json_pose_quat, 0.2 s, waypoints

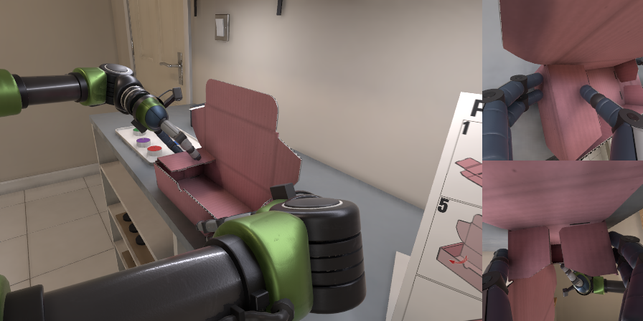R 513 -46 36, 2 85 -53, -100 2 0, 124, tips 0 -77 145, 12 60 146, -12 69 147. L 533 166 66, 51 -51 -69, -28 -86 42, 46, tips 0 31 146, 12 -32 147, -12 -32 147. Base. Camera 277 -332 313, 56 71 -42, 80 -60 5
{"right": {"position": [0.513, -0.046, 0.036], "rotation": [0.346, -0.611, 0.626, 0.337], "gripper": 0.124, "thumb": [0.000, -0.077, 0.145], "index": [0.012, 0.060, 0.146], "middle": [-0.012, 0.069, 0.147]}, "left": {"position": [0.533, 0.166, 0.066], "rotation": [0.254, 0.917, -0.071, 0.298], "gripper": 0.046, "thumb": [0.000, 0.031, 0.146], "index": [0.012, -0.032, 0.147], "middle": [-0.012, -0.032, 0.147]}, "base": [0.000, 0.000, 0.000]}

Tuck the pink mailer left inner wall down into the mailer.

{"right": {"rotation": [0.346, -0.612, 0.626, 0.338], "gripper": 0.120, "thumb": [0.000, -0.075, 0.146], "index": [0.012, 0.058, 0.146], "middle": [-0.012, 0.068, 0.147]}, "left": {"position": [0.537, 0.165, 0.060], "rotation": [0.173, 0.932, -0.046, 0.316], "gripper": 0.036, "thumb": [0.000, 0.026, 0.144], "index": [0.012, -0.027, 0.146], "middle": [-0.012, -0.027, 0.146]}}
